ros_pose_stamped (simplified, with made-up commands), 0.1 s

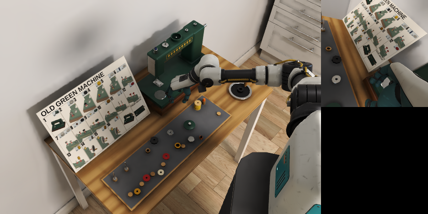R 398 -478 122, 1 7 -100, 99 11 1, 35, tips 15 22 125, 24 72 126, 6 72 125, -10 40 66, -21 39 59. Base. Camera 261 391 1222, 15 -59 -80, -97 -24 0
pose: {position: {x: 0.3980, y: -0.4784, z: 0.1217}, orientation: {x: -0.666, y: -0.745, z: -0.028, w: 0.020}}
gripper: {position: 0.0348}
thumb: {thumb_x: 0.0149, thumb_y: 0.0218, thumb_z: 0.1245}
index: {index_x: 0.0237, index_y: 0.0716, index_z: 0.1257}
middle: {middle_x: 0.0062, middle_y: 0.0717, middle_z: 0.1250}
ring: {ring_x: -0.0099, ring_y: 0.0404, ring_z: 0.0664}
little: {little_x: -0.0209, little_y: 0.0394, little_z: 0.0594}
base: {forward: 0.0000, left: 0.0000, turn_left: 0.000}

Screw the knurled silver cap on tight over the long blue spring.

pose: {position: {x: 0.3646, y: -0.4336, z: 0.1032}, orientation: {x: -0.633, y: -0.774, z: -0.017, w: 0.014}}
thumb: {thumb_x: 0.0150, thumb_y: 0.0216, thumb_z: 0.1246}
index: {index_x: 0.0237, index_y: 0.0718, index_z: 0.1257}
middle: {middle_x: 0.0061, middle_y: 0.0713, middle_z: 0.1252}
ring: {ring_x: -0.0097, ring_y: 0.0404, ring_z: 0.0668}
little: {little_x: -0.0205, little_y: 0.0395, little_z: 0.0595}
base: {forward: -0.0002, left: 0.0001, turn_left: 0.000}
